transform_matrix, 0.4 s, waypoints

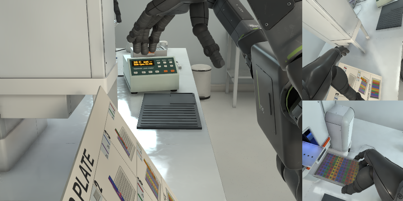R 555 -301 1171, -13 44 -89, 99 -5 -16, 57, tips 15 -3 125, 15 93 126, 6 45 62, -10 43 56, -22 42 51. L 328 273 1164, 1 -1 -100, -70 71 -1, 96, tips 15 30 113, 21 -123 112, 4 -123 114, -12 -124 110, -29 -120 89. Base. Camera 347 844 1280, 5 -95 -31, -100 -5 -1
right matrix: 0.118 0.985 -0.126 0.555 0.898 -0.051 0.436 -0.301 0.423 -0.165 -0.891 1.171; gripper: 0.057; thumb: 0.015 -0.003 0.125; index: 0.015 0.093 0.126; middle: 0.006 0.045 0.062; ring: -0.010 0.043 0.056; little: -0.022 0.042 0.051
left matrix: -0.715 -0.699 0.005 0.328 -0.699 0.715 -0.008 0.273 0.002 -0.009 -1.000 1.164; gripper: 0.096; thumb: 0.015 0.030 0.113; index: 0.021 -0.123 0.112; middle: 0.004 -0.123 0.114; ring: -0.012 -0.124 0.110; little: -0.029 -0.120 0.089
base: 0.000 0.000 0.000

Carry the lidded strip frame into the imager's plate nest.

right matrix: 0.109 0.986 -0.124 0.588 0.896 -0.044 0.441 -0.275 0.430 -0.159 -0.889 1.141; gripper: 0.041; thumb: 0.016 0.031 0.124; index: 0.017 0.061 0.124; middle: 0.006 0.045 0.063; ring: -0.010 0.042 0.056; little: -0.021 0.041 0.051
left matrix: -0.715 -0.699 0.005 0.328 -0.699 0.715 -0.009 0.274 0.003 -0.010 -1.000 1.165; thumb: 0.015 0.030 0.112; index: 0.021 -0.124 0.113; little: -0.028 -0.121 0.089
